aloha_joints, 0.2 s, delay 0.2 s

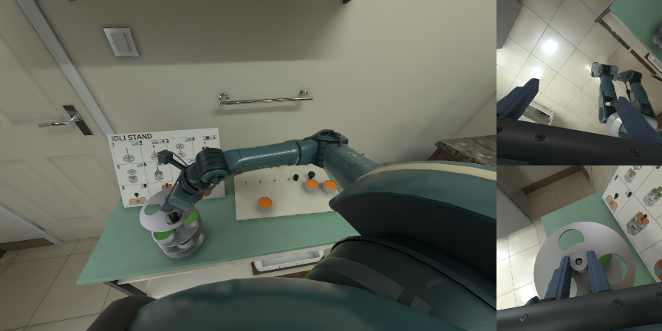R joints 66 42 -78 121 -129 55 30, 454 -19 213, 44 56 -71, 79 -62 0, 23. L joints 22 135 0 107 138 -100 12, 277 401 502, 0 0 -100, 0 -100 0, 110. Torso joints 420. Base. Head -34 41. Camera 99 -47 595, 62 -42 -66, -56 -83 0
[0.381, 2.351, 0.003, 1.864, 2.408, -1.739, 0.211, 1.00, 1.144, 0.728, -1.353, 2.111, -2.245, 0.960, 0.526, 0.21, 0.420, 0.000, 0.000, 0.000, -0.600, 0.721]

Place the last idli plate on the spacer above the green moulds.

[0.383, 2.348, 0.000, 1.871, 2.406, -1.735, 0.214, 1.00, 1.080, 0.729, -1.404, 2.071, -2.334, 0.884, 0.528, 0.00, 0.422, 0.000, 0.000, 0.000, -0.598, 0.721]
